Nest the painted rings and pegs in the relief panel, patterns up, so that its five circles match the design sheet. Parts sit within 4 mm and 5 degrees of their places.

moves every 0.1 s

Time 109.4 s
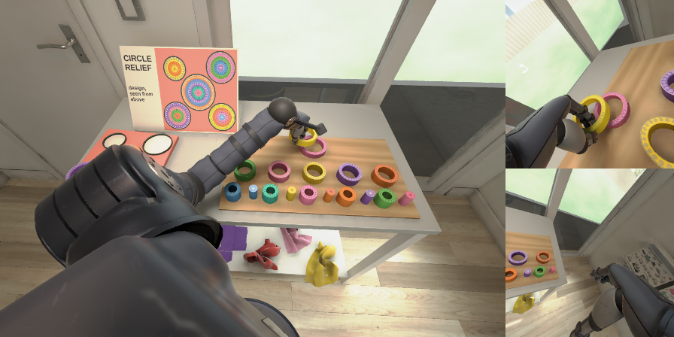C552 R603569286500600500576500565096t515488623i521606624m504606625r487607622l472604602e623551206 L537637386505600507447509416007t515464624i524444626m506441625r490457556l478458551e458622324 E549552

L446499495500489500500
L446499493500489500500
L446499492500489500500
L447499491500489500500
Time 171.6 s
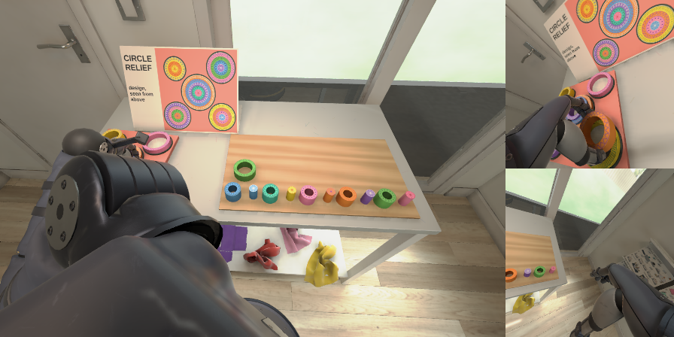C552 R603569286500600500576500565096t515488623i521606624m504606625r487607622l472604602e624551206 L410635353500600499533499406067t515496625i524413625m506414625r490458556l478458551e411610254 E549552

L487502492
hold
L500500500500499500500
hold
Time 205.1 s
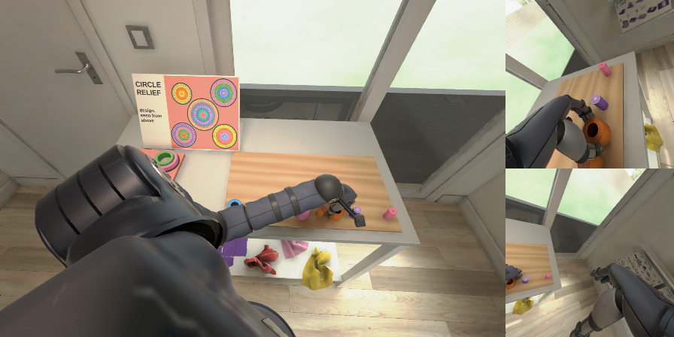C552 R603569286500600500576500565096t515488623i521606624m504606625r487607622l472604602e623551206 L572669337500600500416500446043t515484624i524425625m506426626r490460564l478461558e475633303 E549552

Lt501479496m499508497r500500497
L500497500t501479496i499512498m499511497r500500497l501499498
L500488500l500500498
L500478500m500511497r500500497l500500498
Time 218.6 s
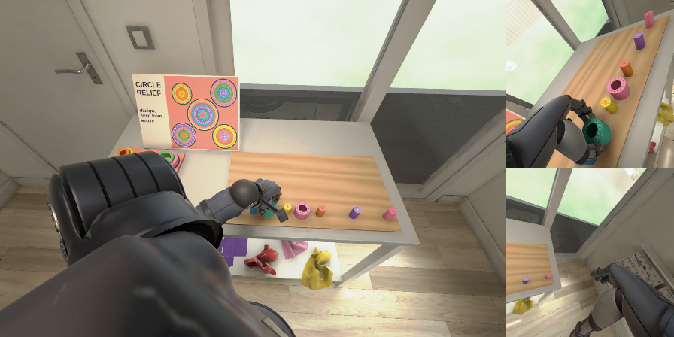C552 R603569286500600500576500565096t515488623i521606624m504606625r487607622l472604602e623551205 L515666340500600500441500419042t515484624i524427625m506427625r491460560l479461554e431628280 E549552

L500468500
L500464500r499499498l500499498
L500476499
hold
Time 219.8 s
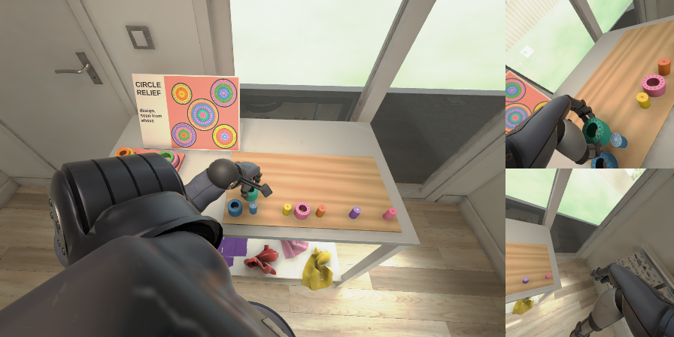C552 R603569286500600500576500565096t515488623i521606624m504606625r487607622l472604602e624551205 L497654349500600500459500409042t515484624i524427625m506427625r490458556l478458551e425625280 E549552

L448501523500483500500
L448501522500484500500
L448501521500484501500
L447501520500484501500e488491491
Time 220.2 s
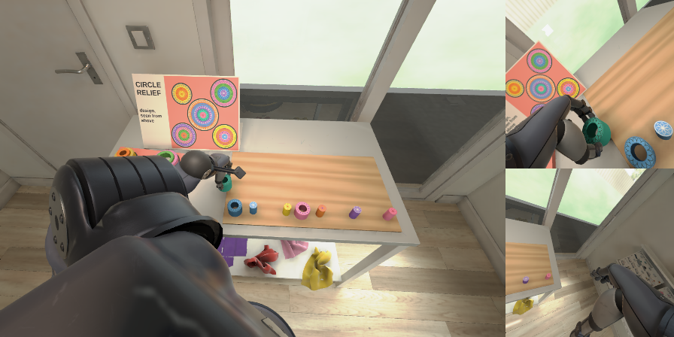C552 R603569286500600500576500565096t515488623i521606624m504606625r487607622l472604602e623551206 L474655358501600500482500402042t515484624i524427625m506427625r490458556l478458551e419621274 E549552

L447501519500485500500e488490492
L447501518500486500500
L446501516500487500500
L446501515500488501500
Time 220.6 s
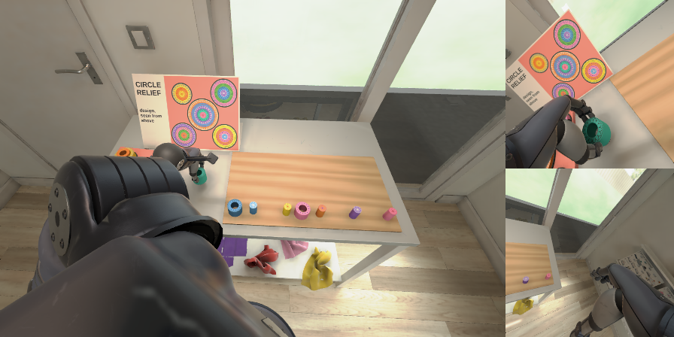C552 R603569286500600500576500565096t515488623i521606624m504606625r487607622l472604602e624551205 L451655366501600499502499400042t515484624i524427625m506427625r490458556l478458551e414617271 E549552

L446501514501488501500
L445501513501489500500
L445501512500490500500
L444500511500491501500
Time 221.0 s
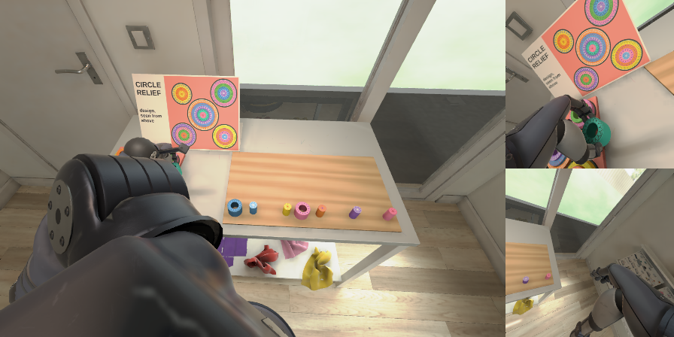C552 R603569286500600500576500565096t515488623i521606624m504606625r487607622l472604602e624551205 L428656371501600500518499402042t515484624i524427625m506427625r490458556l478458551e410613270 E549552

L445500510500491501500
L444501509500491500500
L445501507501492500500e489488503
L448501506501494501500
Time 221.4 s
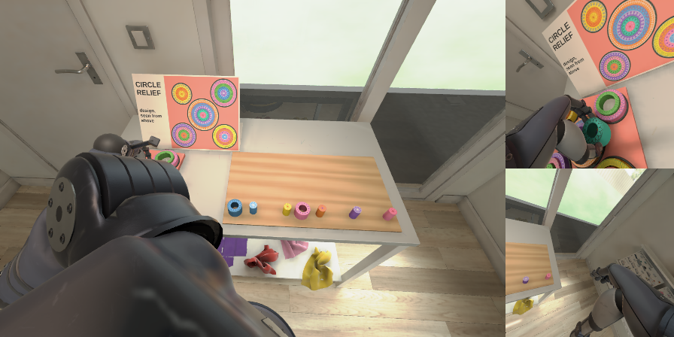C552 R603569286500600500576500565096t515488623i521606624m504606625r487607622l472604602e623551205 L404656375501600500530500404042t515484624i524427625m506427625r490458556l478458551e406609271 E549552

L452500505500495501500
L461501503500495500500
L472502502
L486502500501498500500
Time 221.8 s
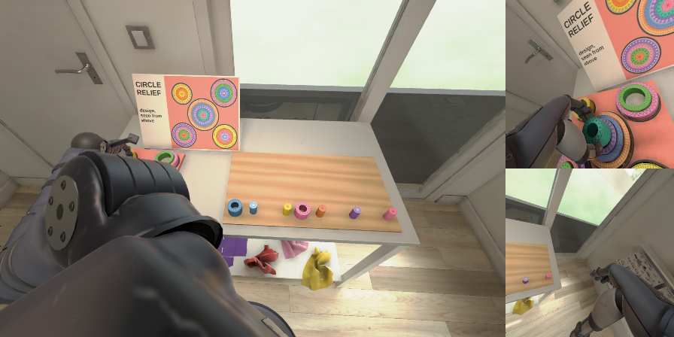C552 R603569286500600500576500565096t515488623i521606624m504606625r487607622l472604602e624551205 L389657376502600500535500406042t515484624i524427625m506427625r490458556l478458551e403605273 E549552

hold
L500500500
L500500500500500501500
hold
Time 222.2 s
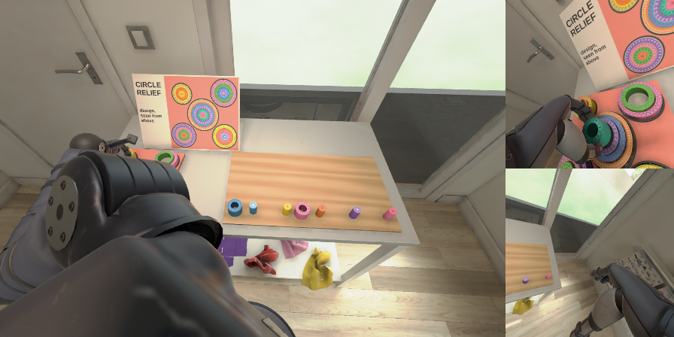C552 R603569286500600500576500565096t515488623i521606624m504606625r487607622l472604602e623551206 L389657376501600501535500406042t515484624i524427625m506427625r490458556l478458551e403605273 E549552

hold
L500505500500499500500
L501509500500496500500
L501507500500490500500
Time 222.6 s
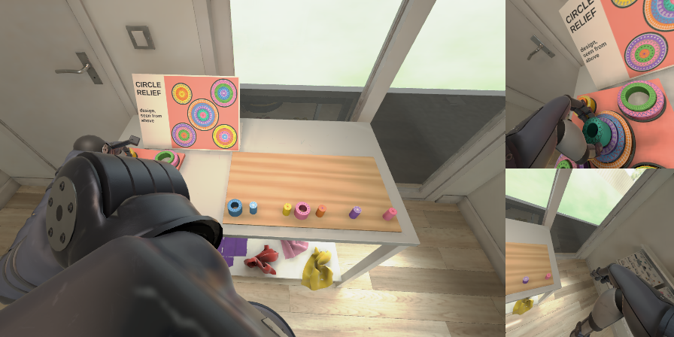C552 R603569286500600500576500565096t515488623i521606624m504606625r487607622l472604602e624551206 L389659376501600501539500408042t515484624i524427625m506427625r490458556l478458551e404607273 E549552

L500504499500484500500
L500502500500481500500
L500502500500481500500
L500503500500481500500
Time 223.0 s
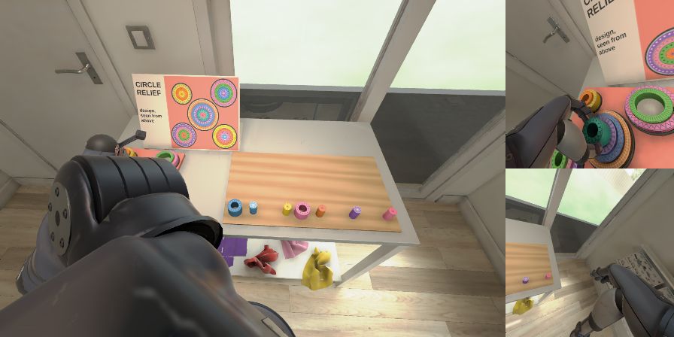C552 R603569286500600500576500565096t515488623i521606624m504606625r487607622l472604602e623551206 L389660376501600501563500422042t515484624i524427625m506427625r490458556l478458551e410613275 E549552

L500505500500482500500
L500509500500489500500
L501514499t501484498i498508499m500508498r500499500
L500511499t500495500i499503500m500503500r500499500
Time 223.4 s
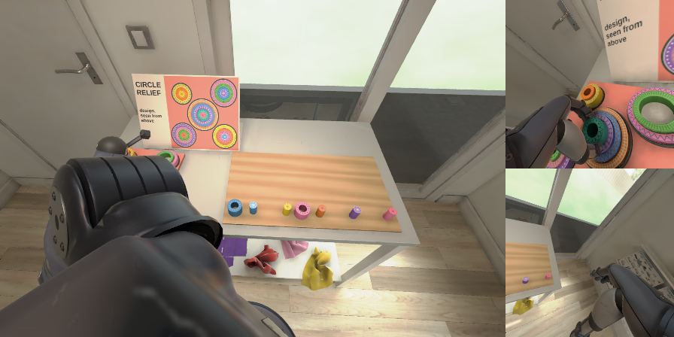C552 R603569286500600500576500565096t515488623i521606624m504606625r487607622l472604602e623551205 L389665376501600501573500431043t515484624i524426625m506427625r490457556l478458551e414617278 E549552

L500505500t500501500i500499500m500499500r500501500
L500501500t500502500i501498500m500498500r500501500
L500501500t500503500i500497500m500497500
Lt500504500i500496500m500496500
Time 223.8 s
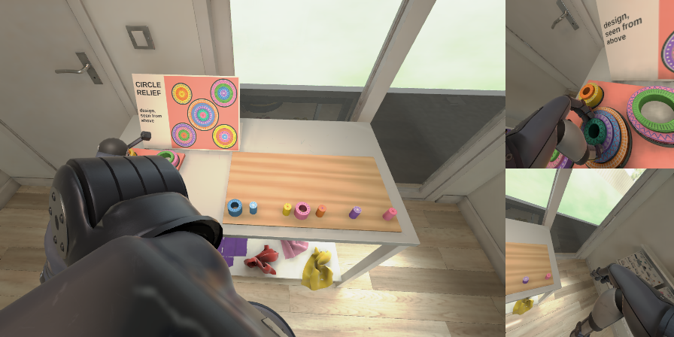C552 R603569286500600500576500565096t515488623i521606624m504606625r487607622l472604602e623551205 L389666376501600501573500431049t515488624i524424625m506424625r490458556l478458551e415618278 E549552

Lt500507500i500491500m500490500r500501504l500502504
Lt500504500i500492500m500490500l500501503
Lr500501507l501502505
L501498500m500498500l500501502
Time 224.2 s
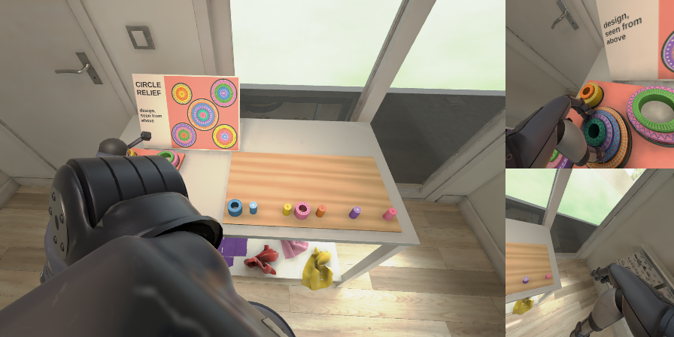C552 R603569286500600500576500565096t515488623i521606624m504606625r487607622l472604602e624551205 L389666376501600501573500431063t515492624i524415625m506414625r490459562l478460555e415618278 E549552

L503490501r500500504l500500502
L508482503500502500500t500499500m500501500l500500502
L525484508500507500500r500500502
L543492512499511500500e500501506
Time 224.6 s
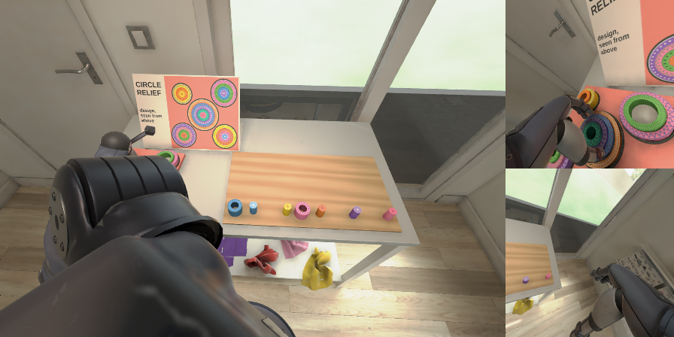C552 R603569286500600500576500565096t515488623i521606624m504606625r487607622l472604602e624551206 L396660379501600501568500426062t515492624i524415625m506415625r490459565l478460557e414617279 E549552

L553498514499513500500l500500502e503503508
L554499513500513500500e505504509
L553499511500514500500
L553500508500514500500l501501501
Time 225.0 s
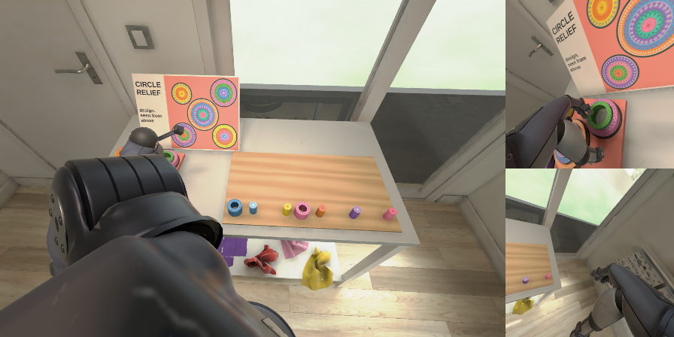C552 R603569286500600500576500565096t515488623i521606624m504606625r487607622l472604602e623551205 L419660384500600501552500414062t515492624i524415625m506415625r490459566l478460559e416618282 E549552

L554500506500514500500
L555500504500514499500
L555500502500515499500
L555500500500515500500
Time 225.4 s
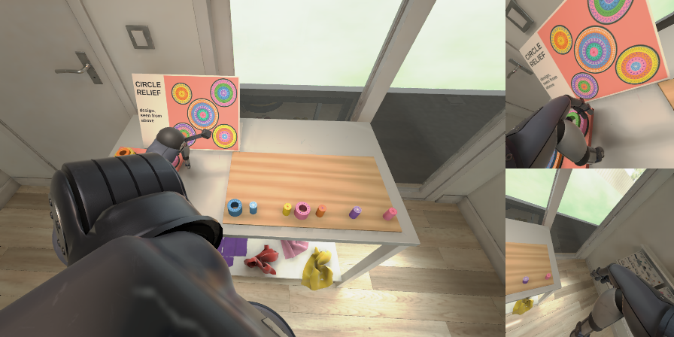C552 R603569286500600500576500565096t515488623i521606624m504606625r487607622l472604602e623551206 L443660385500600500532500405062t515492624i524415625m506415625r490460566l479461560e420621286 E549552

L554500498500515500500e505502511
L554500496500516499500
L553500493500516499500
L553500490500516500500
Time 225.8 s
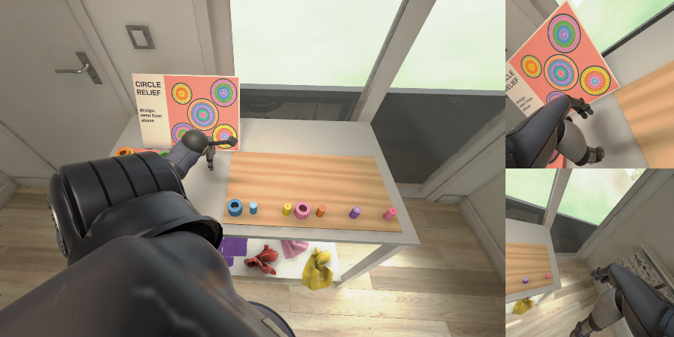C552 R603569286500600500576500565096t515488623i521606624m504606625r487607622l472604602e624551206 L466660383500600500510500400062t515492624i524415625m506415625r490460566l479461560e423622291 E549552

L553500488500516500500
L553500485499516499500
L552500483499516499500
L551500481500516500500
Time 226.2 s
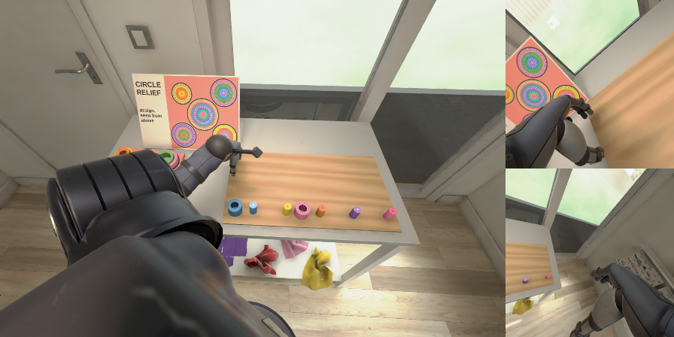C552 R603569286500600500576500565096t515488623i521606624m504606625r487607622l472604602e623551206 L488660376500600500486500401062t515492624i524415625m506415625r490460566l479461560e428625295 E549552

L549500479500517500500
L549500477500517499500e510502509
L548500474500517499500
R500500500 L547500472500517500500
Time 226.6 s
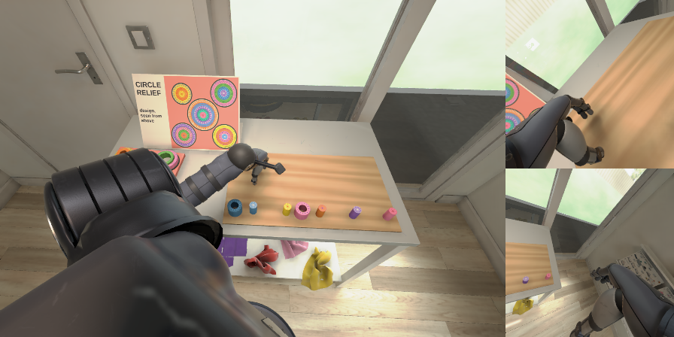C552 R603569286500600500576500565096t515488623i521606624m504606625r487607622l472604602e624551206 L509660366500600500461500408062t515492624i524415625m506415625r490460566l479461560e433626298 E549552

L546500470500518500500
L544500469500518499500
L543500467499517499500
L542500466499517500500
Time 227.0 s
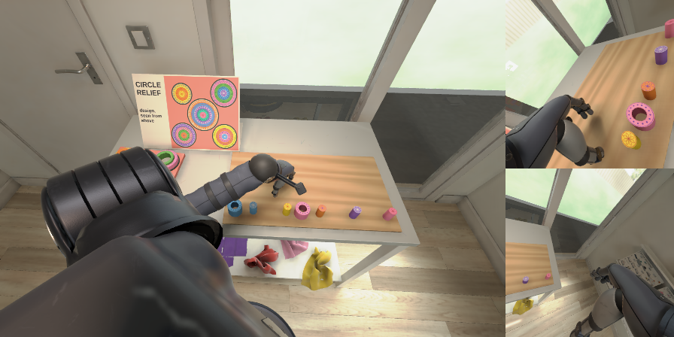C552 R603569286500600500576500565096t515488623i521606624m504606625r487607622l472604602e624551206 L528660352500600500439500421062t515492624i524415625m506415625r490460566l479461560e440629301 E549552

L539500467500516500500
L534500469500515500500
L527501474500512499500
L519502481500509499500
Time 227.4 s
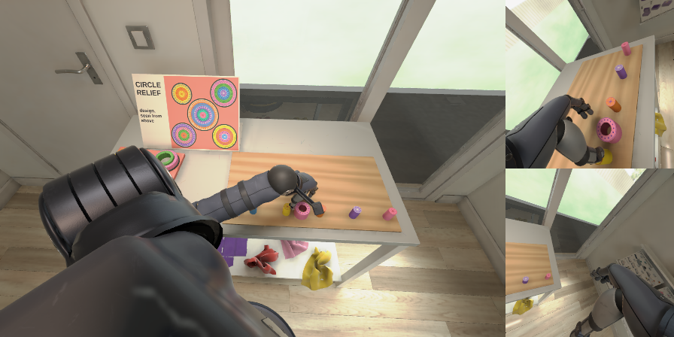C552 R603569286500600500576500565096t515488623i521606624m504606625r487607622l472604602e623551206 L542661340500600500424500435062t515492624i524415625m506415625r490460566l479461560e448631302 E549552

L510502490
hold
L500500500
hold
L499501500
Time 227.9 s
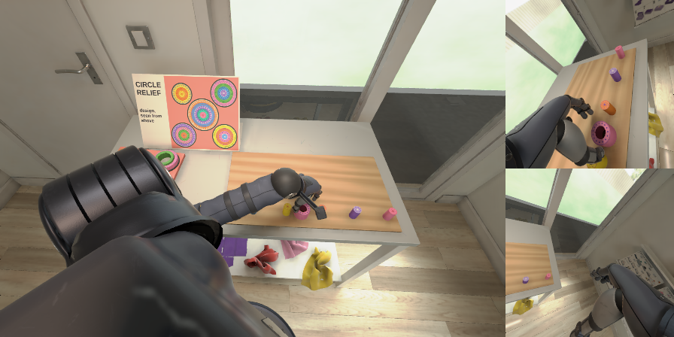C552 R603569286500600500576500565096t515488623i521606624m504606625r487607622l472604602e623551206 L543661338500600500423500436062t515492624i524415625m506415625r490460566l479461560e449631301 E549552

L500509500
L500517500
L500519500
L500518500
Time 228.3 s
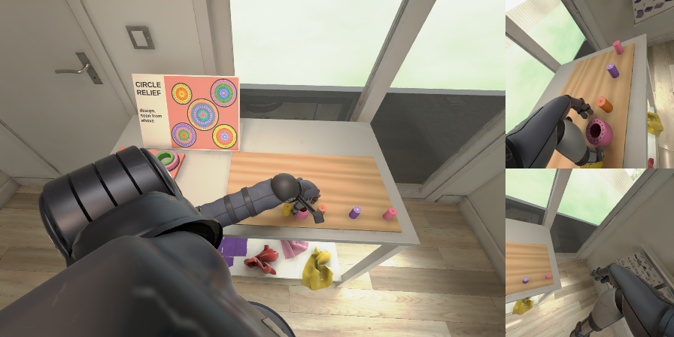C552 R603569286500600500576500565096t515488623i521606624m504606625r487607622l472604602e623551206 L543668338500600500423500436062t515492624i524415625m506415625r490460566l479461560e448632300 E549552

L500511500
L500503500500501500500
L500500500
L500500500500500500500t500496500i500504500m500504500
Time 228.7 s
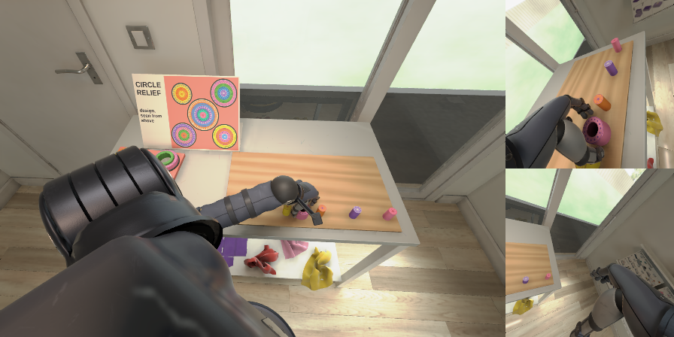C552 R603569286500600500576500565096t515488623i521606624m504606625r487607622l472604602e623551206 L543670338500600500422500437062t515492624i524415625m506415625r490460566l479461560e448632299 E549552

Lt500495500i500505500m500505500
Lt500495500i500505500m500505500
Lt500496500i500505500m500505500
Lt500496500i500505500m500505500
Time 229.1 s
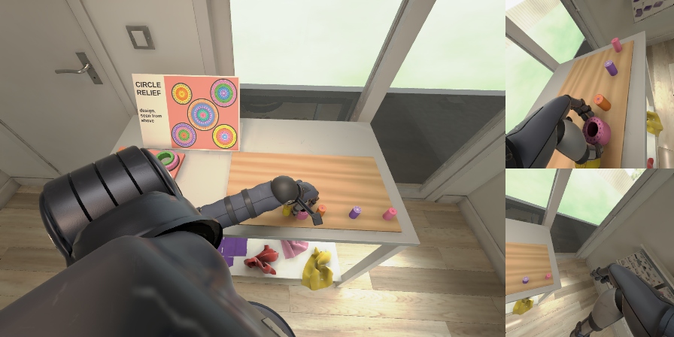C552 R603569286500600500576500565096t515488623i521606624m504606625r487607622l472604602e623551206 L543670338500600500423500437049t515486624i524422625m506422625r490460566l479461560e448632299 E549552

Lt500496500i500505500m500505500
Lt500496500i500505500m500505500
Lt500501500i499500500m500505500
Lt501495499i499502499m500502499
Lt501486498i499506499m500504498r500500498l500500498
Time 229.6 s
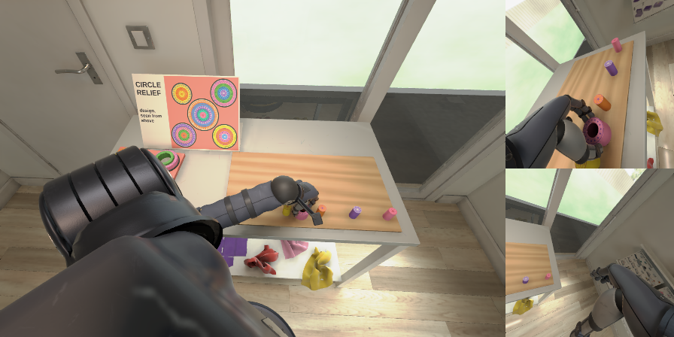C552 R603569286500600500576500565096t515488623i521606624m504606625r487607622l472604602e623551206 L543670338500600500423500437046t515486624i524424625m506426626r490460566l479461560e448632299 E549552

Lt502478496i499509498m500507497r500500497l501500497
Li499510498m500509497
Lt501480496i499512498m500510497r500500497l501500497
L500499500r500500497
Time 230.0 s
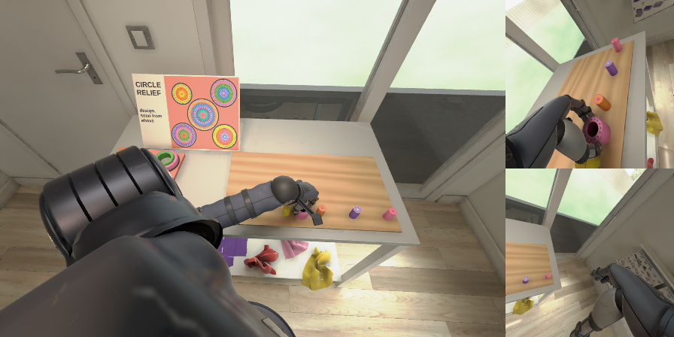C552 R603569286500600500576500565096t515488623i521606624m504606625r487607622l472604602e623551206 L543670338500600500423500437043t515483624i524425625m506426625r491460563l480461556e448632299 E549552

L500497500l500500498
L500488500r499500497l500500498
L500478500
L500468500t501479496m500509498r500499497l500499498
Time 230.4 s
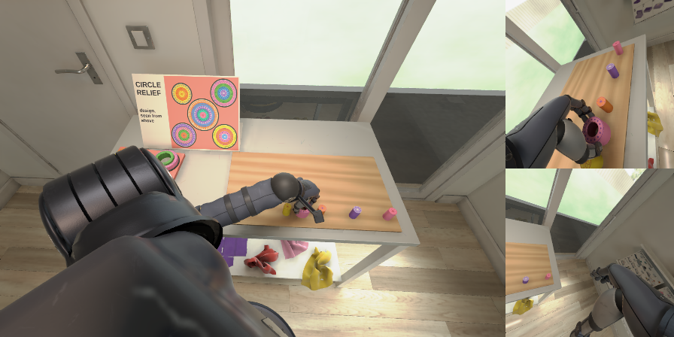C552 R603569286500600500576500565096t515488623i521606624m504606625r487607622l472604602e623551206 L544665338500600500423500437043t515483624i524425625m506426625r490460559l479461554e449631300 E549552

L499465500
L499476500
L500491500r499499499l500499499
hold
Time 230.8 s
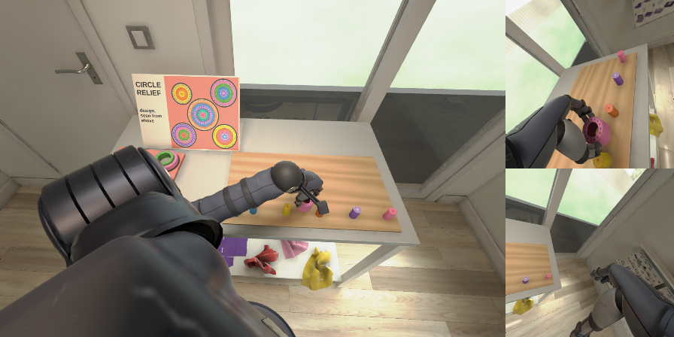C552 R603569286500600500576500565096t515488623i521606624m504606625r487607622l472604602e623551206 L543655338500600500423500437043t514483624i524425625m506426625r490459557l479460552e450631303 E549552

hold
L490499509500497500500t502479496r500499499l500499499
L479498520500493500500
L468499529500489500500
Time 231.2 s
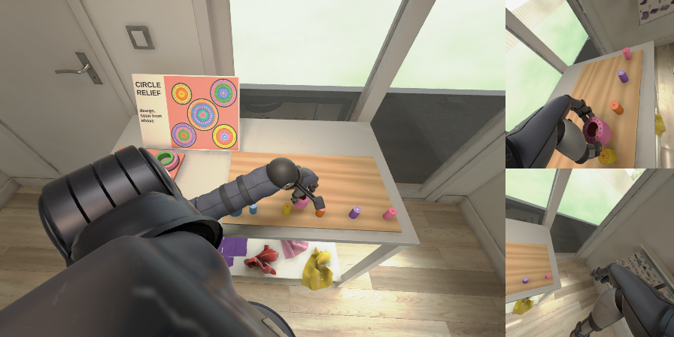C552 R603569286500600500576500565096t515488623i521606624m504606625r487607622l472604602e623551206 L539655342500600500426500433043t514483624i524425625m506426625r490458556l478458551e447630304 E549552

L462500533500488500500
L458500533500487500500
L456500532500486500500
L454501530500487500500
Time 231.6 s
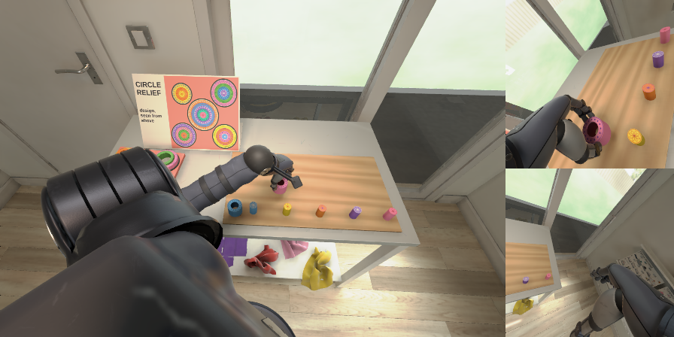C552 R603569286500600500576500565096t515488623i521606624m504606625r487607622l472604602e624551205 L522654356501600500440500420043t514483624i524425625m506426625r490458556l478458551e437627303 E549552

L453501528500487500500
L451501526500487500500
L451501522500487500500
L449500519500487501500
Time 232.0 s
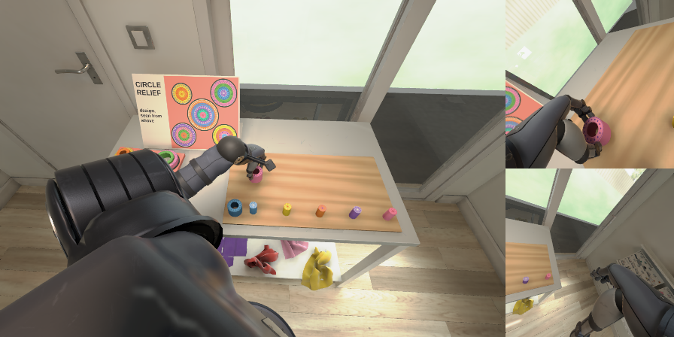C552 R603569286500600500576500565096t515488623i521606624m504606625r487607622l472604602e624551205 L501655367501600499456500410043t514483624i524425625m506426625r490458556l478458551e426622299 E549552

L448500516500487501500
L447501512500487500500
L446501508500488500500
L446501504500488501500
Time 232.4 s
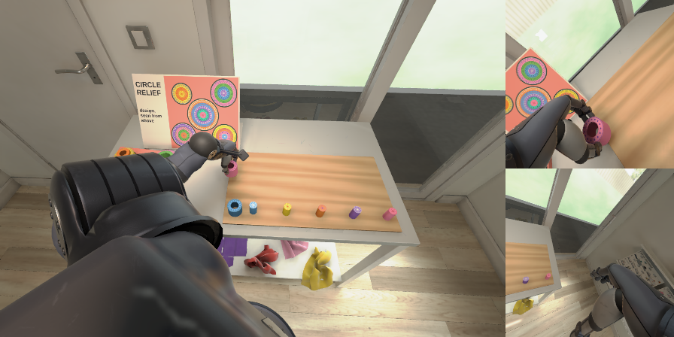C552 R603569286500600500576500565096t515488623i521606624m504606625r487607622l472604602e623551205 L478655373501600499474500403043t514483624i524425625m506426625r490458556l478458551e417618291 E549552

L446501501500487501500
L446501497500487500500t503479496r500499499e484490473
L446501493500487500500
L447500489500487500500
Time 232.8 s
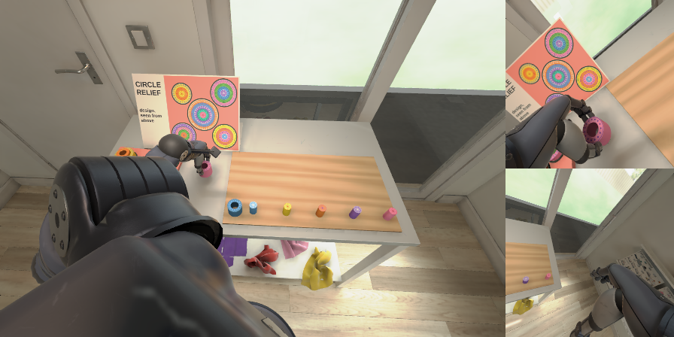C552 R603569286500600500576500565096t515488623i521606624m504606625r487607622l472604602e623551205 L455655372502600499493500400043t515483624i524425625m506426625r490457556l478458551e411614279 E549552

L447500486500487500500
L448500483500487501500
L449501481500487501500
L451501478500487500500
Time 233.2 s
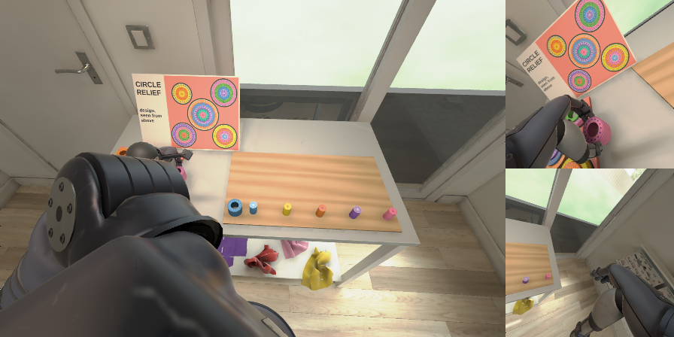C552 R603569286500600500576500565096t515488623i521606624m504606625r487607622l472604602e624551206 L435655366502600500510499400043t515483624i524425625m506426625r490457556l478458551e408610265 E549552

L452501476500487500500
L455501476500487500500e500488470
L460501476500488501500
L468502480500491501500
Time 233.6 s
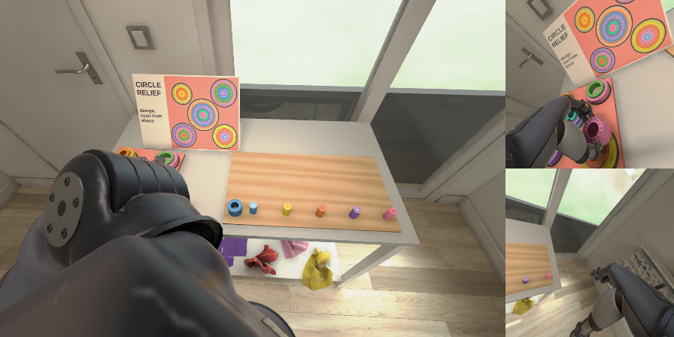C552 R603569286500600500576500565096t515488623i521606624m504606625r487607622l472604602e624551206 L413656355502600500530500405043t515483624i524425625m506426625r490457556l478458551e409606252 E549552

L477503485500493500500
L488502493
hold
hold
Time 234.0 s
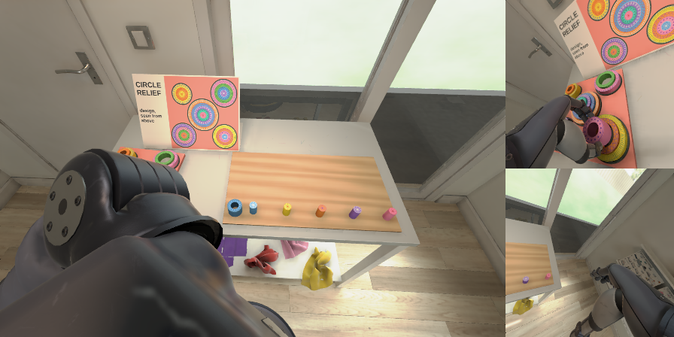C552 R603569286500600500576500565096t515488623i521606624m504606625r487607622l472604602e624552206 L407657351502600500536500407043t515483624i524425625m506426625r490457556l478458551e409605248 E549552

hold
hold
hold
L500504499500498500500
L500508499500496500500
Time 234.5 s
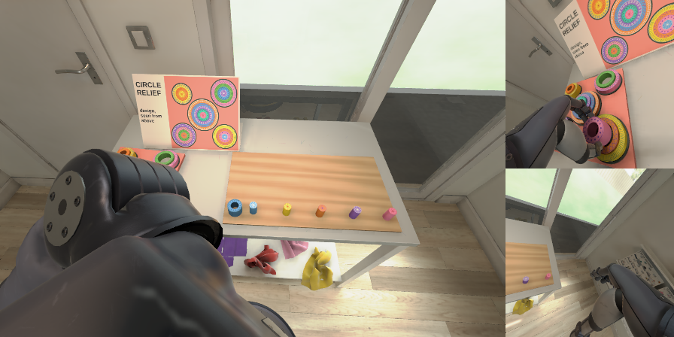C552 R603569286500600500576500565096t515488623i521606624m504606625r487607622l472604602e624551206 L407658351502600500538500408043t515483624i524425625m506426625r490457556l478458551e410605248 E549552

L500508499500490500500
L501505500500484500500
L501502500501481500500
L500501500500481501500
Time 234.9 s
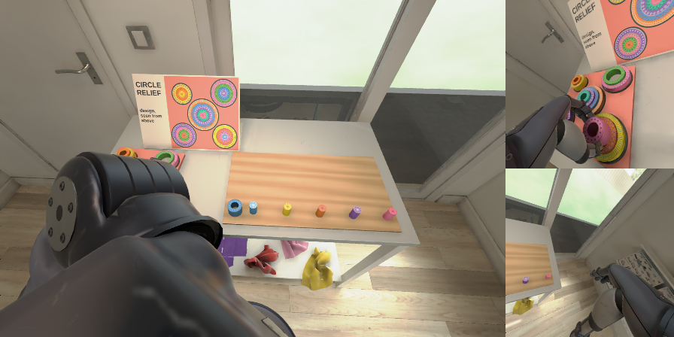C552 R603569286500600500576500565096t515488623i521606624m504606625r487607622l472604602e623551205 L407660351502600502558500419043t515483624i524425625m506426625r490457556l478458551e417613249 E549552

L500503500500481501500
L500505500500482500500
L500510500500489500500
L500514500t501484498i499508499m500507499
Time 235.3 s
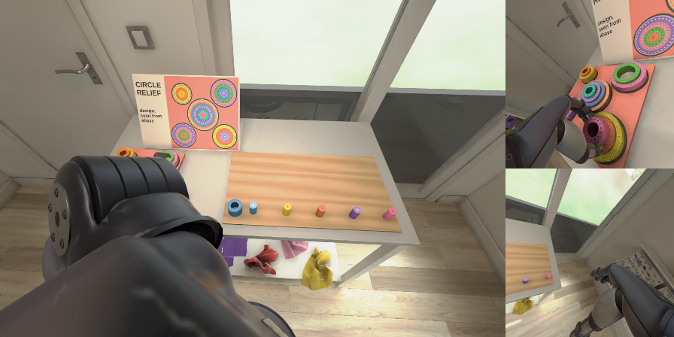C552 R603569286500600500576500565096t515488623i521606624m504606625r487607622l472604602e623551205 L407663351501600502574500432043t515483624i524425625m506426625r490457556l478458551e425620252 E549552

L500512499t500495500i500503500m500502500
L500506499t500501500i500499500m500499500
L500502500t500502500i500498500m500498500
Lt500503500i500497500m500497500
